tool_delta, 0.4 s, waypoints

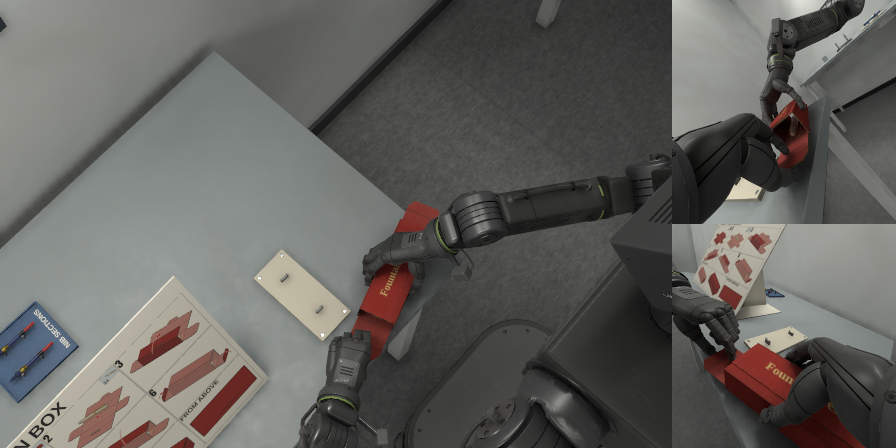R 72 1425 378, -18 88 -44, -96 -7 26, 60, tips 12 4 105, 18 77 106, 3 76 105, -11 73 102, -23 73 91. L 24 1447 279, 13 88 47, -20 48 -85, 11, tips 12 -23 104, 13 -57 105, 5 -37 63, -8 -34 55, -18 -33 50. Base. Camera 1467, -1 95 32, 100 1 0

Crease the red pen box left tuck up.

R498500510501492500485t501513500i500491500m500498500r500499500l500500500 L501499506470489502502t501502500i500499500m500500500r499500500l500500501 B500500500
